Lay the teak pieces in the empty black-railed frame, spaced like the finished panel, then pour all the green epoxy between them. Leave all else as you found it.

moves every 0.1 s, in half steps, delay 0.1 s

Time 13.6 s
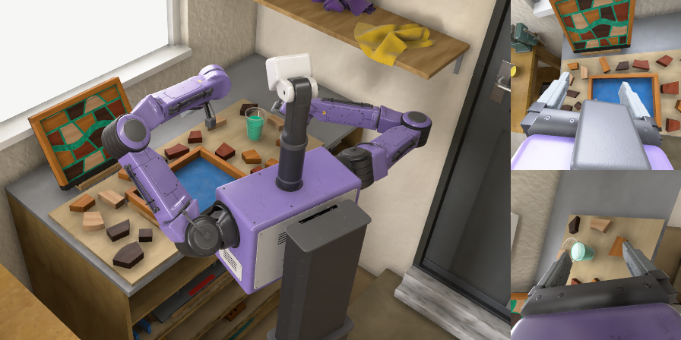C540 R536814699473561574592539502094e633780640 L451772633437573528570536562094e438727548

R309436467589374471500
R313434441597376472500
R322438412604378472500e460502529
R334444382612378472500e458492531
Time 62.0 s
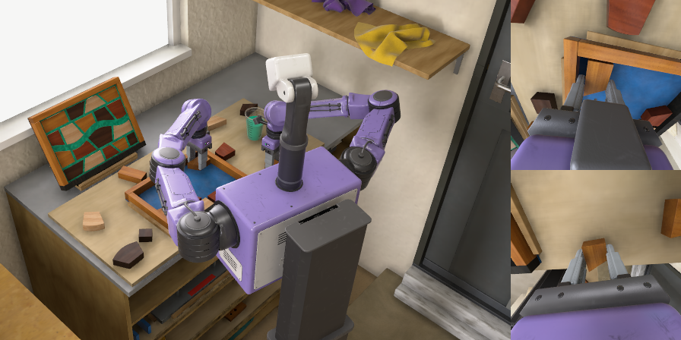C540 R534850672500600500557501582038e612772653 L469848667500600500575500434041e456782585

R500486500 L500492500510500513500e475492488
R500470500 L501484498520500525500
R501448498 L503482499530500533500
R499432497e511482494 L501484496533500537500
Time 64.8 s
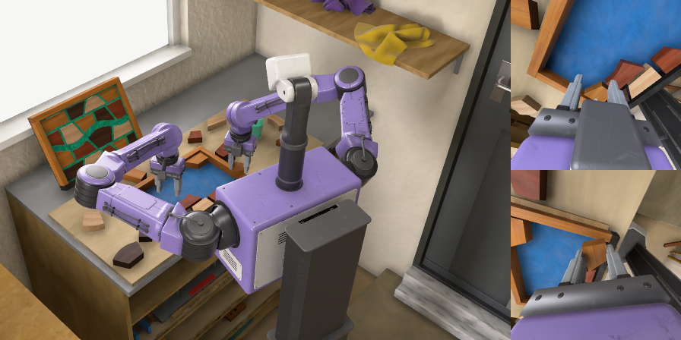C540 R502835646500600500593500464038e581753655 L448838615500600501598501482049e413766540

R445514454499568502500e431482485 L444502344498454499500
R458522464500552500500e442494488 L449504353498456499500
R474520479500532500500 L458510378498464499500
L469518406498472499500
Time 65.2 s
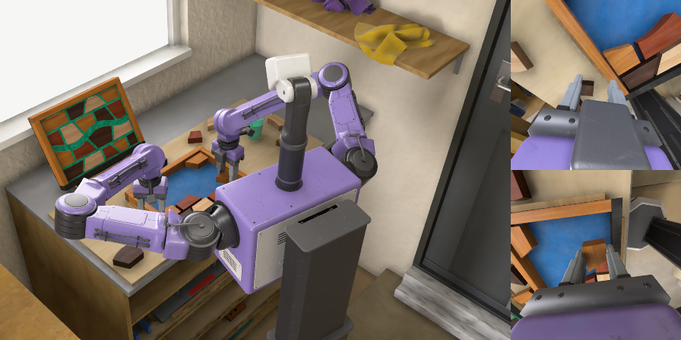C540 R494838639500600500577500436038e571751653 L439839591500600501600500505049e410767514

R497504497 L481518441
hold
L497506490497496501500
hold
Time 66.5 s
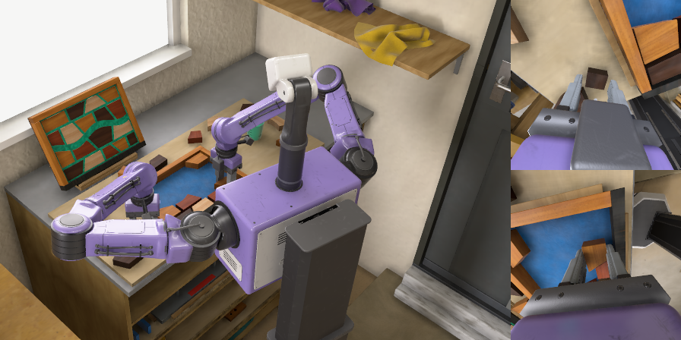C540 R494846639500600500576500435038e568754654 L437847584500600500599500510049e410771508

R500514500
R502508501 L500508500
hold
R500502500500500500503 L500500500500500500497
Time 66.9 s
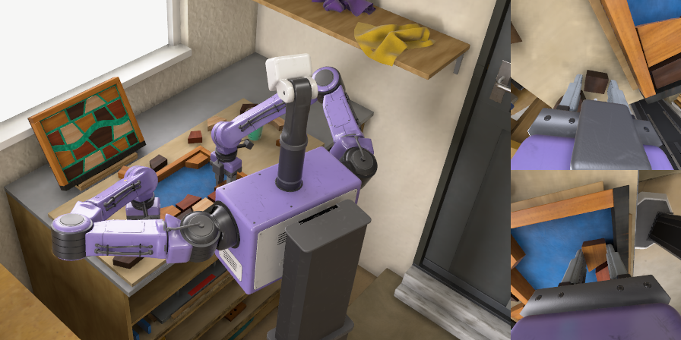C540 R494848639500600500576500435038e567755654 L437849584500600500599500510049e410771508

R500500500
L500498500500500500497
L500500500
L500500500500500500497
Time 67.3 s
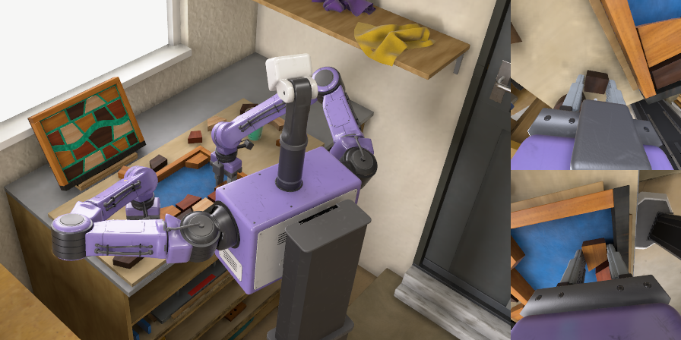C540 R494848639500600500576500435041e567755654 L437849584500600500599500510044e410771508

hold
L500500500500500500497
hold
L500500500500500500497
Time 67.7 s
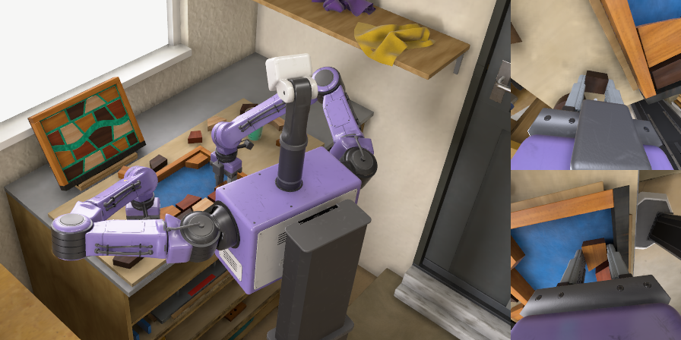C540 R494848639500600500576500435041e567755654 L437849584500600500599500510039e410771508

hold
R500496500494500493500 L500492500
R500490500484500481500e483512500 L500480500
R500484500475500471500e465520497 L500460500e502496490
R498484499467500463500 L500440500
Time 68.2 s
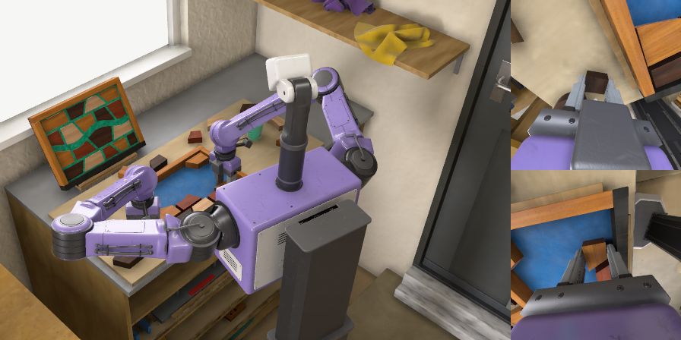C540 R494847639508600494575490435041e565756654 L437847584500600500599500510038e410771508

R498488499468500466500 L501430503
R498492499475500471500 L505432504500502500500
R503494497484500481500 L508448507
R509496493 L512470509500504500500
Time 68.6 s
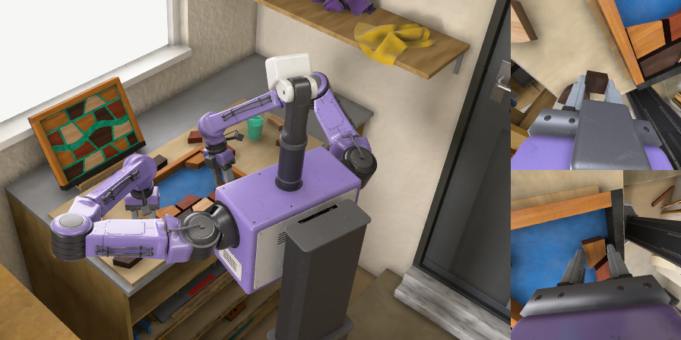C540 R494846639524595479571468438041e558759652 L437837585500600500600500510038e410768506

R513498490 L515486512500506500500
R513500490 L517496516500506500500
R510500491 L520500519500508500500
L522500521500508500500
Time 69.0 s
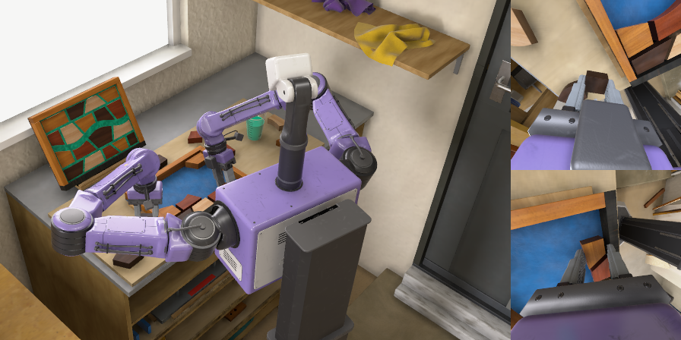C540 R496845637526594478571466438041e558759652 L440835587500600500600500507038e410767510

R503496499 L525500525500508500500
R499490502 L528500528500510500500
R497480503503500503500 L531500530500510500500
R496472505508500512500 L534500533500512500500e500496549
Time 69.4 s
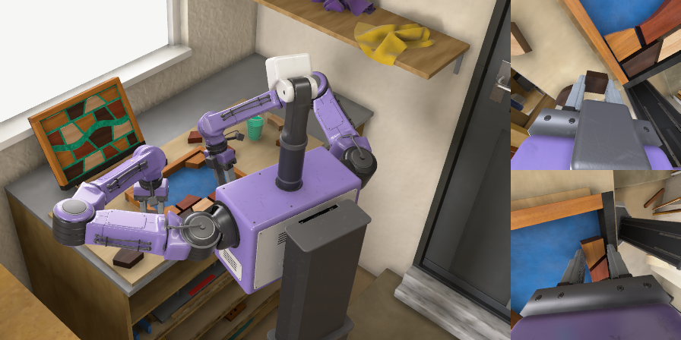C540 R496844637526594478571466438041e559758652 L444835591500600500600500501038e410765516

R506466511517504517500 L535500536500514500500
R529466524522514521500e575464511 L538500539500514500500
R563474547526528521509e611462514 L550500548500518500500
R600486572527546519500e645472515 L565498564500524500500
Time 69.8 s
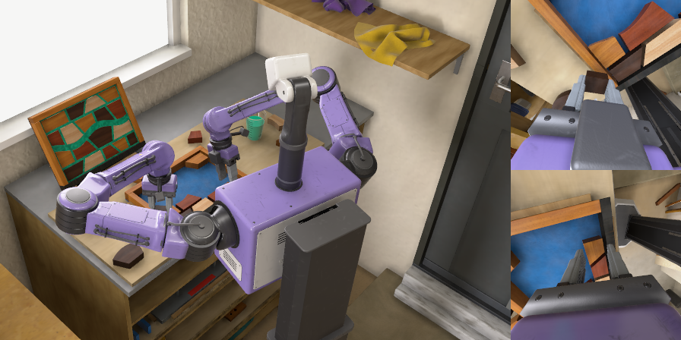C540 R499839641515598487570481431050e568753653 L450835597500600500600500494038e411764525

R626494593527558519500 L582498580500530500500
R640500609523568518500 L594500593501534498500
R638500617517572516500e672510484 L601498598503536499500e546498628
R629500624512574509500e646522478 L600500600503536499500e555506627
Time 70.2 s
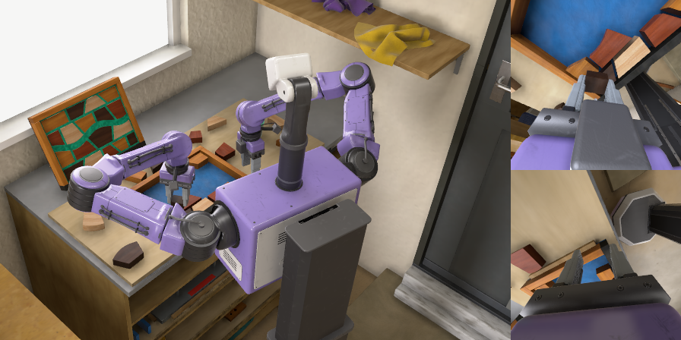C540 R520838657502600498543498410050e596750653 L464835611500600499597500476038e416762544

R613500633505574504500e609528481 L603500599503536499500e565512623
R596502643503574499500e568522486 L600500600500536500500e574514618
R577502653499576497500e527516496 L600500600500538500500e581516610
R557502665499576497500e491510507 L599500602502538501500e588520604
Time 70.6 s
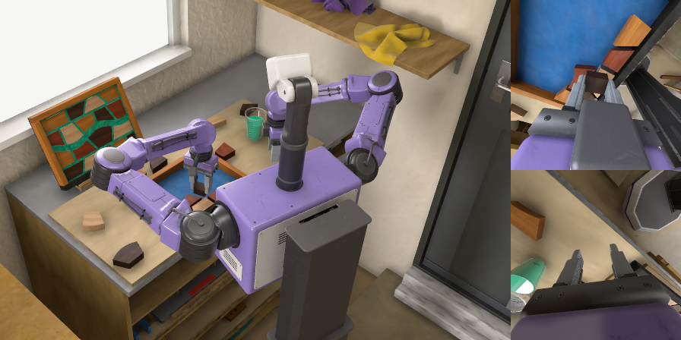C540 R536838678499600500504500400050e610754651 L480835626500600499590500457038e427764564

R538500674501576498500e454508518 L600500600503536499500e593524595
R520500682501576498500e422512527 L597502597503536499500e597526586
R503498682501572498500e394522533 L585508583503530499500e590528570
R488498676503568499500e375538534 L566518567503524499500e576530554
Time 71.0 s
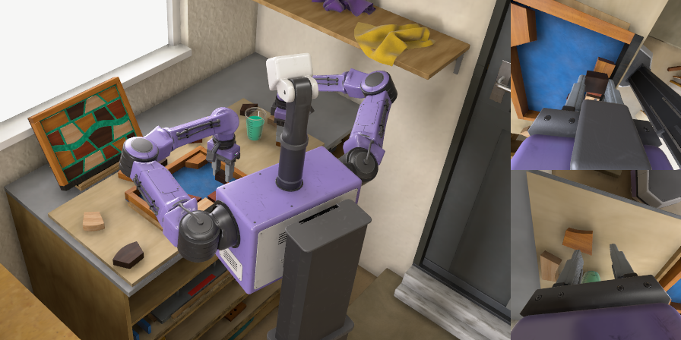C540 R542839706500600499463499407050e601756654 L496835642500600499580500440038e443768578

R481500660503560499500 L544522546503518499500
R477510633503550499500 L524518527
R479516601502538501500
R483516560
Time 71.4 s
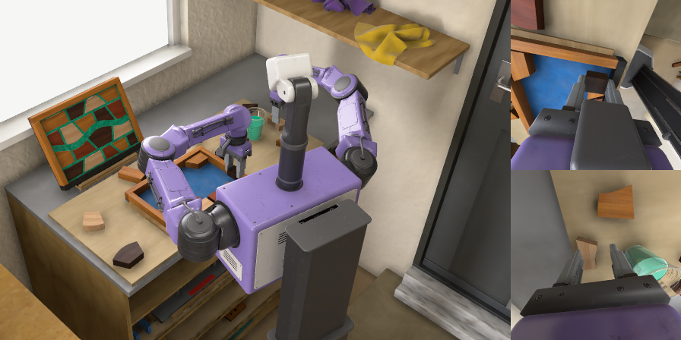C540 R539840729501600499437500423050e580766659 L502838648500600500575500434038e450771583

hold
hold
hold
hold
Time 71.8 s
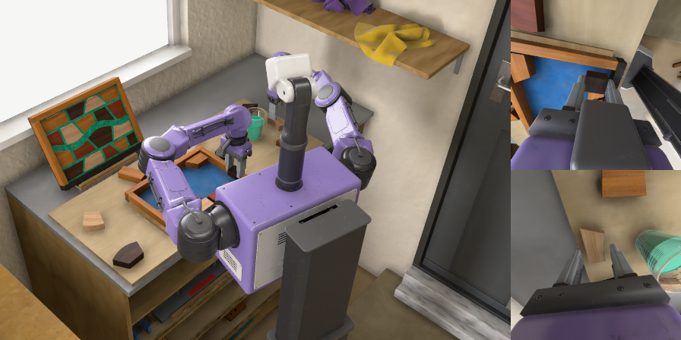C540 R538841733500600499433500425050e574771659 L502838648500600500575500434038e450771583

hold
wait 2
R498498499
hold
L500500500
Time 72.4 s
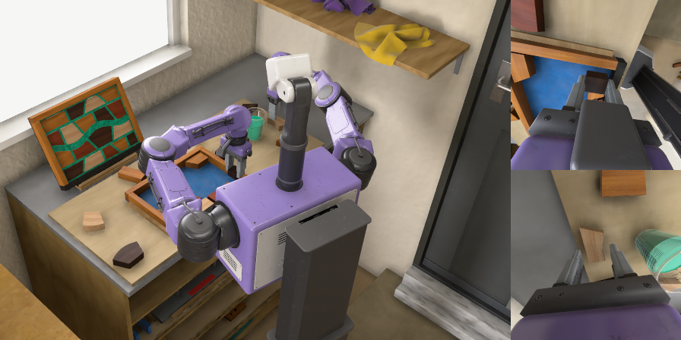C540 R538841733500600500434500425050e574771658 L502838648500600500575500434038e450771583

hold
hold
R503504499 L500516500
R505510498 L501532498499500502500
R507522498 L501544498
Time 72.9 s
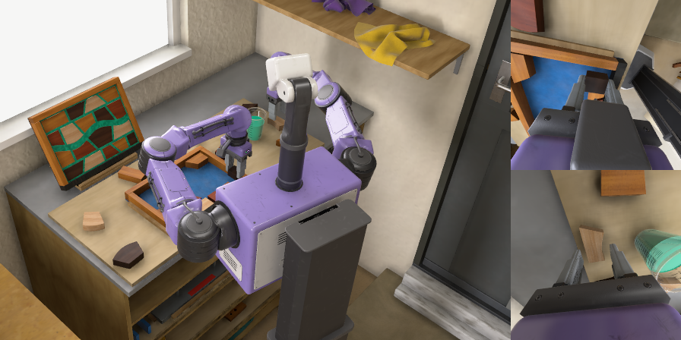C540 R538841733500600500433500425050e574771659 L502840648500600500575500434038e450772583

R505532498 L500544500
R503538499 L500538500e501526503
R502538501 L498530499
R500530500 L501520498
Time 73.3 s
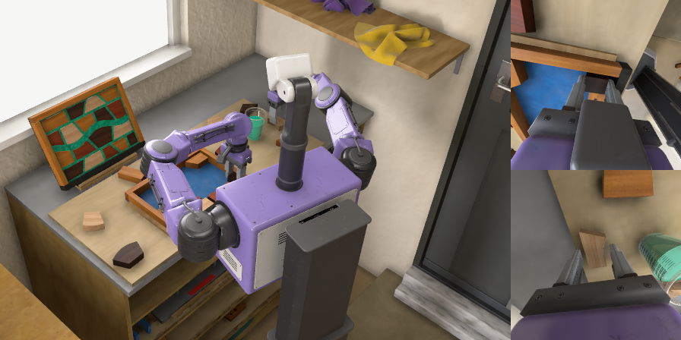C540 R539847733500600500433500425050e574773659 L502847648500600500575500434038e451775583

R498520499 L498512499
R500510500 L500506500
hold
hold
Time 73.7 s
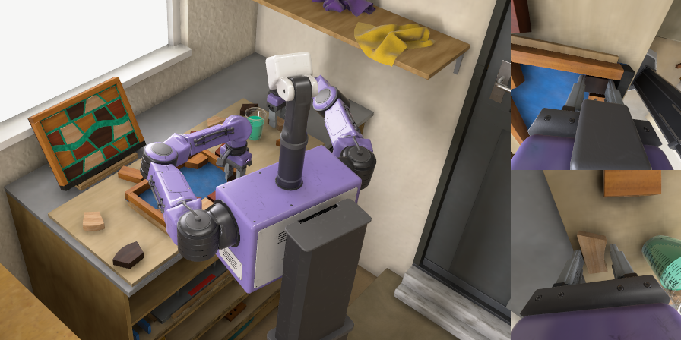C540 R539849733500600500433500425050e573775659 L502848648500600500575500434038e451776583

hold
R500500500500500500497 L500500500500500500503
hold
R500500500500500500497
R501498498500500500497
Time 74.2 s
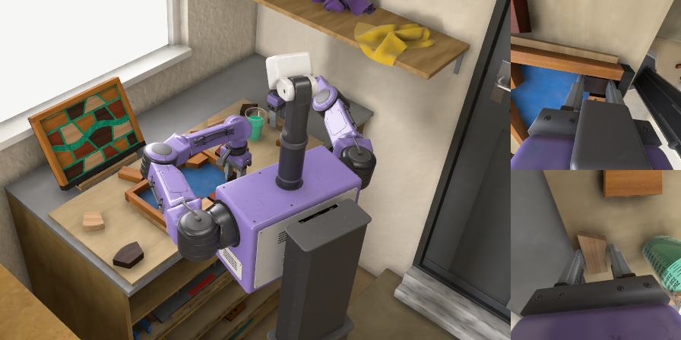C540 R539850733500600500433500425046e573775659 L502848648500600500575500434041e451777583

R501498498500500500497
R501498498502500501497
R500500500500500500497
R500500500500500500497
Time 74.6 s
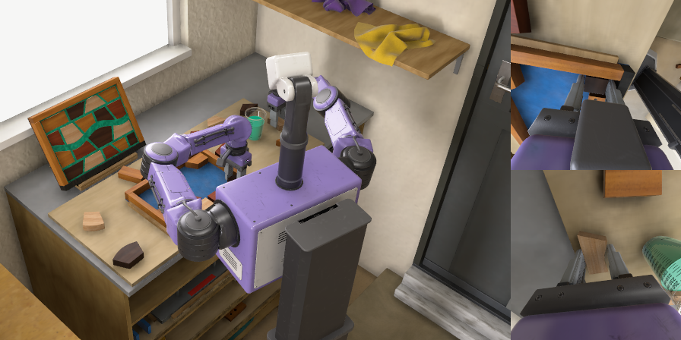C540 R539849732500600500434500425040e574774659 L502848648500600500575500434041e451777583

R498500499500500500497
hold
R498498499500500500497 L501498498499500497500
R500486500 L500492500490500487500
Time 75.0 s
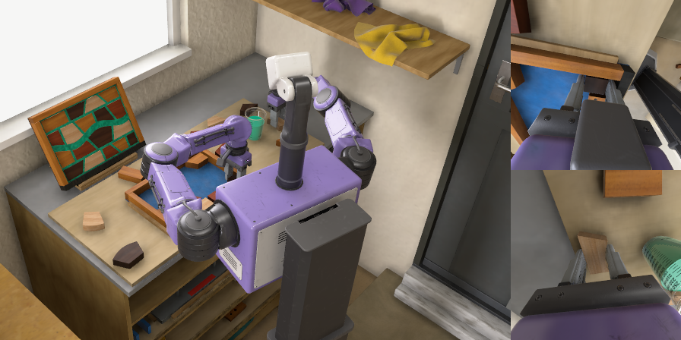C540 R539849732500600500434500425039e574774659 L502848648500600500575500434041e451777583

R500470500 L500486500478500474500
R500446500 L497484501471500465500
R500434500 L498486499468500461500
R501444498 L500490500472500467500
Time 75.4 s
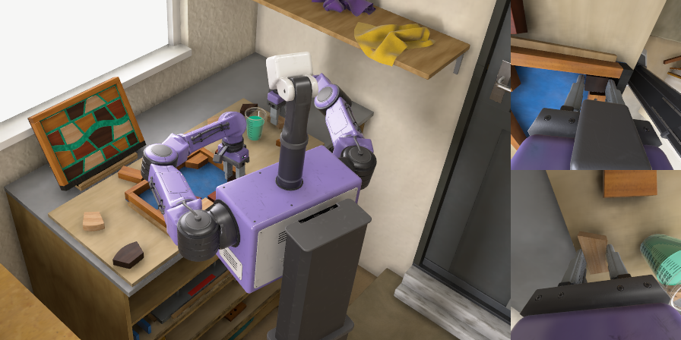C540 R539845733500600500433500425039e575770659 L501847648512599489574483435041e451779584

L503492497480500475500e513526505
L507496494488500487500
R500498500 L510498491494500493500
L511500489
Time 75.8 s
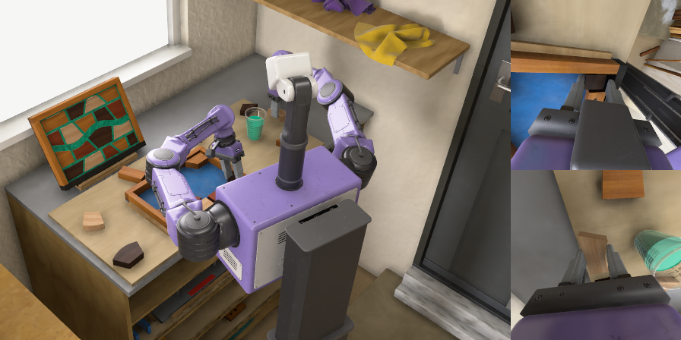C540 R539839732500600500434500425039e575768658 L502846647525594478571466438041e453782584

L511498489
L507500492
hold
hold
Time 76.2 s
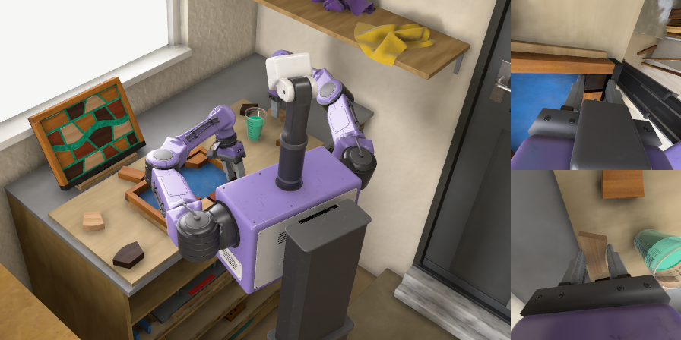C540 R539839733500600500433500425039e575769658 L504845646526594477571466438041e452782584

hold
R497472497500502500500 L500492500
R497444492500504500500 L497484501
R494420489500506500500e520456493 L497472501
R491414484500508500500e520456493 L496466500500498500500
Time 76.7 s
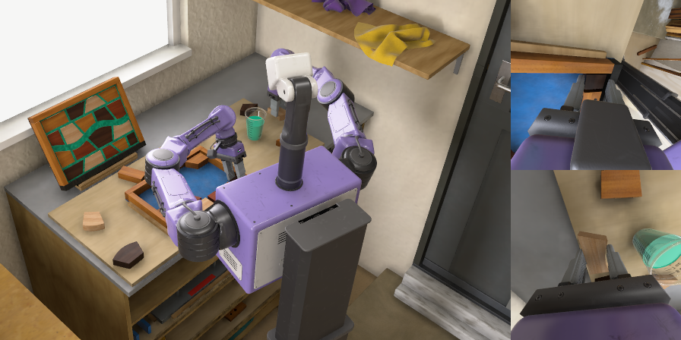C540 R538834732500600500433500426039e577765658 L503844646526594477571466438041e452781584

R489418478500510500500 L488464504499486504500
R485430477500512500500 L476468507496468509505
R485452473500514500500 L454478514492442514500e477476489
R482474469500516500500 L437490518490418520500
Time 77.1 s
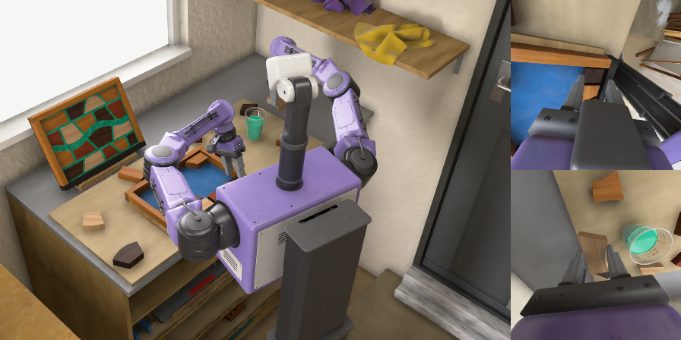C540 R537822729500600500429500430039e580758657 L501839647525594479577467446046e450777583

R480490464500518500500 L424496524487400521500
R476498463500520500500 L416500527487390523500
R476500458500522500500 L412500527487384521500e474470485
R475500455498524499500 L410500527487382521500e476472484
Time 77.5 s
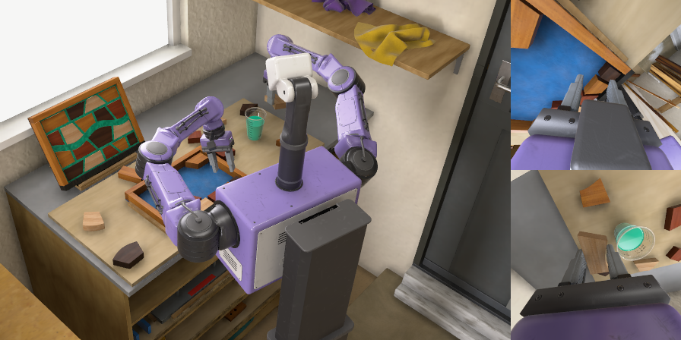C540 R533820724500600501422500438039e582753656 L489838651524596485597475496046e446772581

R472500450498526499500 L410500527489380517500e475474481
R468498444498530499500 L410500527488380515500e481478484
R456500427500540500500 L410500527489380511500
R444498407500550500500 L410500527490382509500
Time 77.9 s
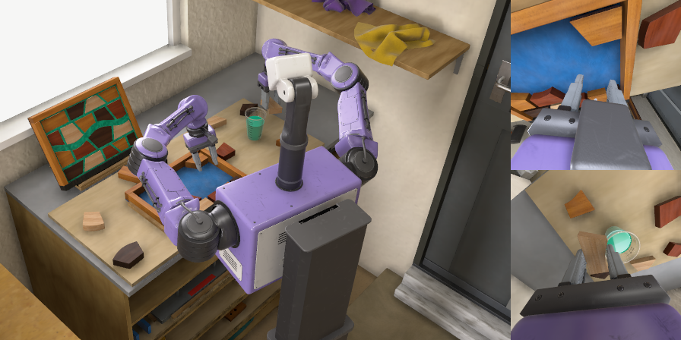C540 R529820716500600500413500450039e584749654 L475838655521598494580486558046e443768578

R433498387500560500500e493446474 L412498527493380508500
R427498376500566500500e484444470 L410498527493380506500
R424498371499570502500 L410498527495380502500
R423500368497570501500 L410500527494380500500e491496490
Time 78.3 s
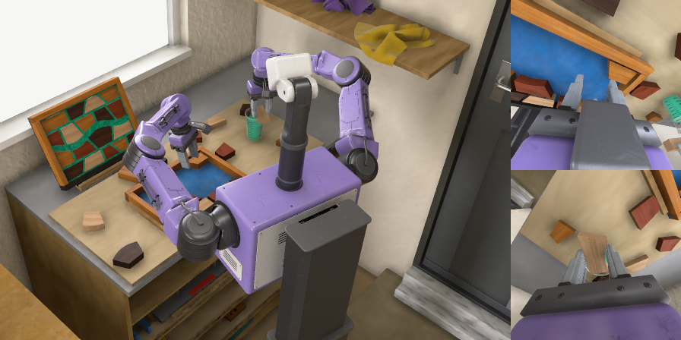C540 R518820699501600501402501480039e582740649 L461838660518598502527493596046e441765577

R425502369497570501500 L412500527495380496500
R425508369498570499500 L412500527496380494500
R424532371500572500500e428458454 L414500526497384492500
R424558371500572500500e414474455 L419500526499390491500
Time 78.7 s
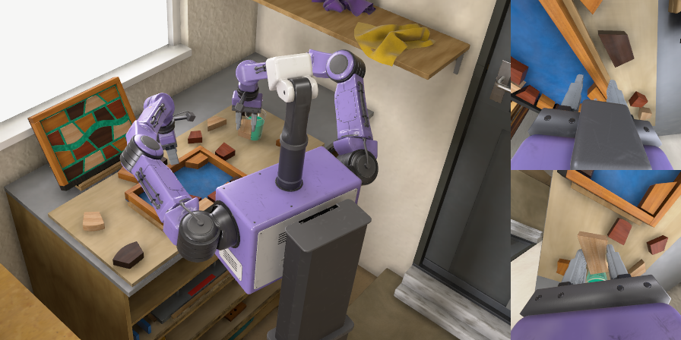C540 R506821678500600500402500519039e572731642 L447839664516598511462496593046e441765577

R425580374500570500500e405490458 L432508520499408491500
R429588381497564501500 L447518515500430494500
R441576399497554501500 L468516511500456496500
R456558422499542502500
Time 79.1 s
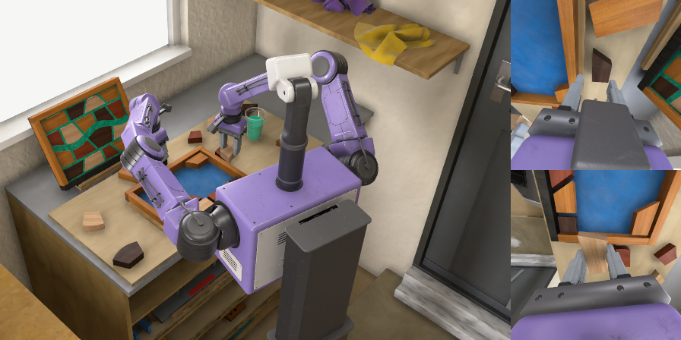C540 R494833658501600500416501554039e557730635 L436840667514598517423500563046e441767577

R474534453
L500500500
hold
hold
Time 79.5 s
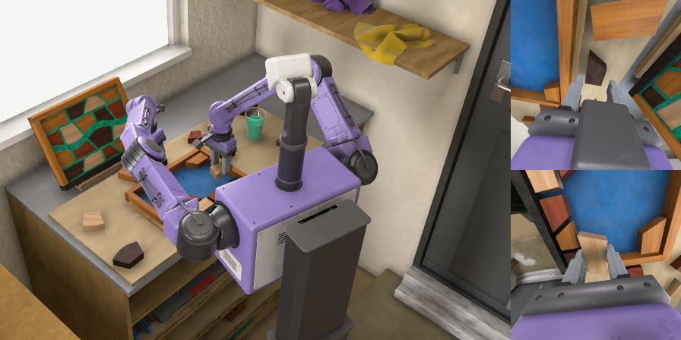C540 R489838651500600500424500565039e552730632 L435841668513597518419500558046e441768577

hold
hold
R501514498 L503504503500502500500
R502530501 L506510507500504500500
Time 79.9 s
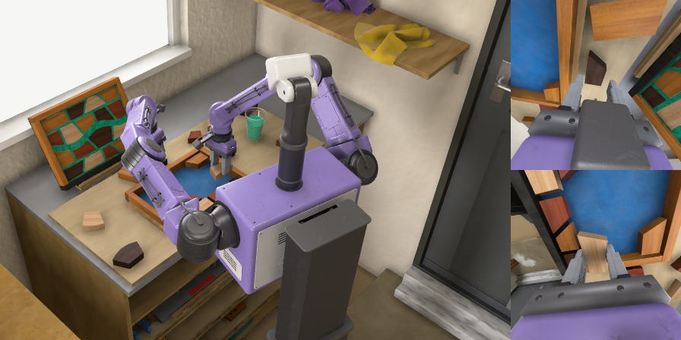C540 R489838651500600500424500565039e552730632 L435841668513597518419500558046e441768577

R502544501 L508524507
R501546503 L506534507
R500540500 L503538503
R500530500500502500500 L500538500
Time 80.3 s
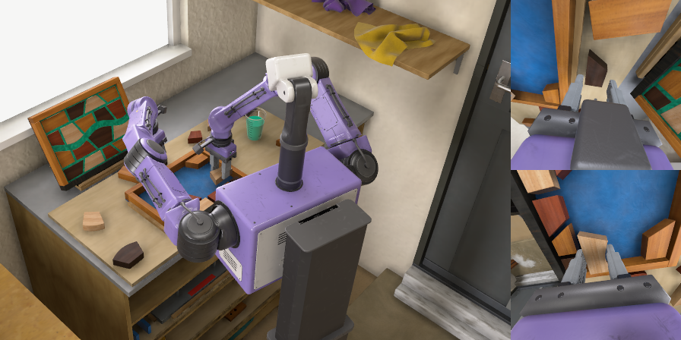C540 R490845651500600500424500565039e549734633 L436845669513597518420500560046e443771579

R501518498 L500528500
R500510500 L501522498
R500504500
hold
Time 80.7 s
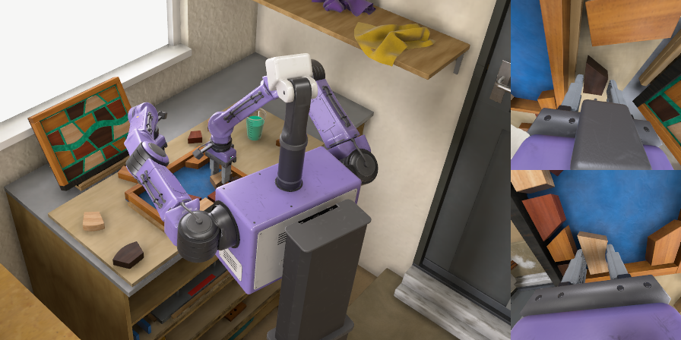C540 R489848651500600500425500566039e547735634 L436849669513597518420500560046e444774580

hold
hold
R500500500500500500503 L500500500500500500497
hold
hold
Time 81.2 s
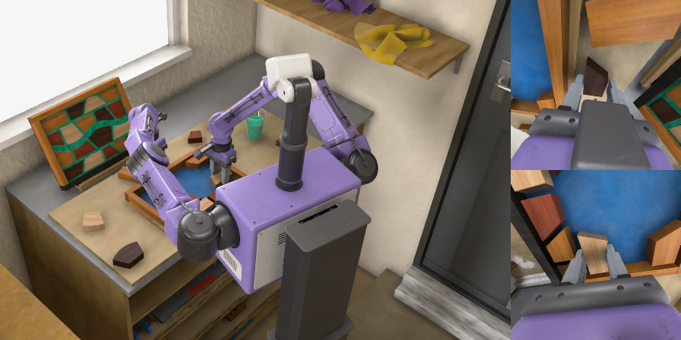C540 R489848651500600500425500566042e547735634 L436850669513597518420500560043e444774580

L500500500500500500497
hold
L500498500500500500497
hold
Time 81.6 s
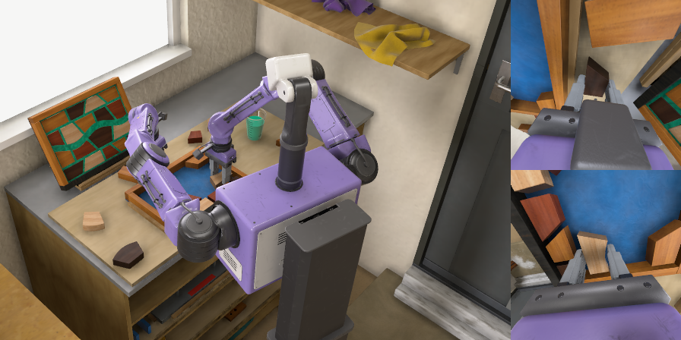C540 R489848651500600500425500566042e547735634 L436850669513597518420500560039e444774580

L500498500500500500497
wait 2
R500496500494500493500 L500492500
R500488500484500481500e496528520 L500480500
R500484500478500474500 L500460500
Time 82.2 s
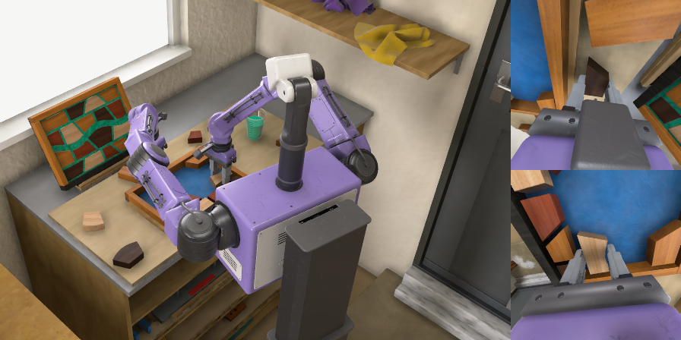C540 R489848651502600499425502566042e547736634 L436849669513597518420500560038e444773580

R500486500477500476500 L500440500
R500492500485504483500 L500438500
R501496498490514492500 L501454498
R501498496497524497500
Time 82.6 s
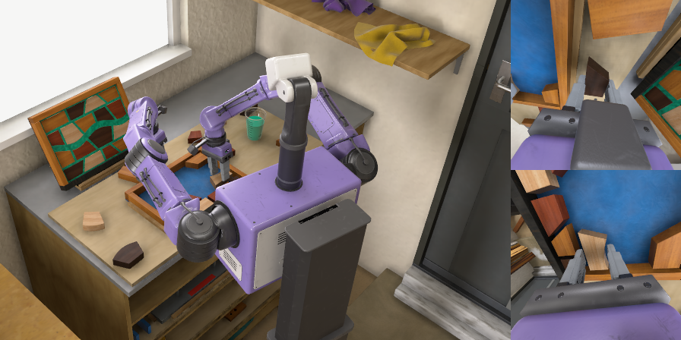C540 R489846651514598487427519565042e545741637 L436841669513597518420500560038e443768579

R502500494499532497500 L501492498
R501500496500528500500
R501502496500518500500
R504500495
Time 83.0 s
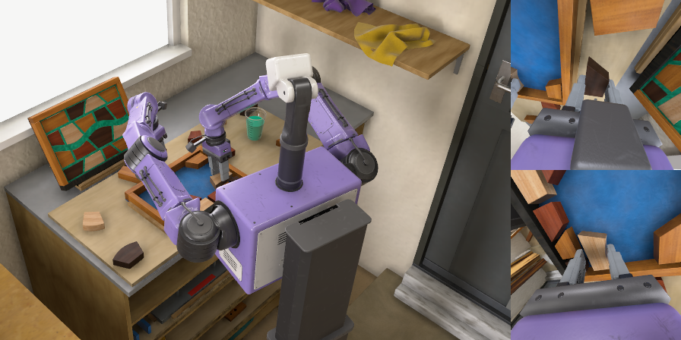C540 R490846650513598484438520576042e545741637 L436839669513597518420500560038e443768578

R507500494
R509498493
R510500491
hold
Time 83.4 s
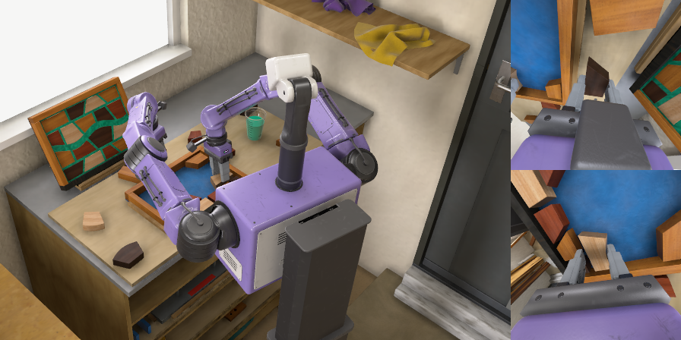C540 R490846649512598484439520577042e546739636 L436839669513597518420500560038e443768578

hold
R503500497
hold
hold
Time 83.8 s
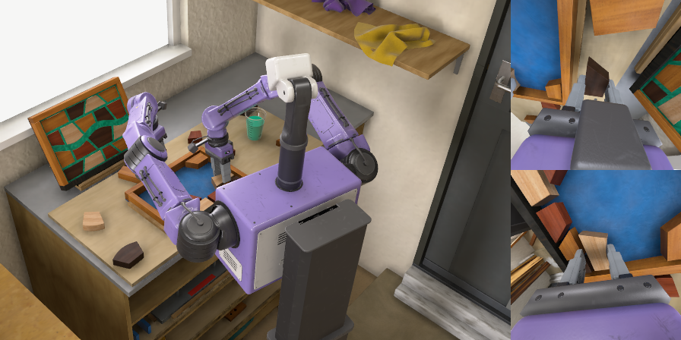C540 R491846649512598484439520577042e546739636 L436839669513597518420500560038e443768578

hold
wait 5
R499492502 L504482495500516500500
R499484504502502501500 L506470490500534500500e490496492
R499474504507502505500 L514468482500562500500
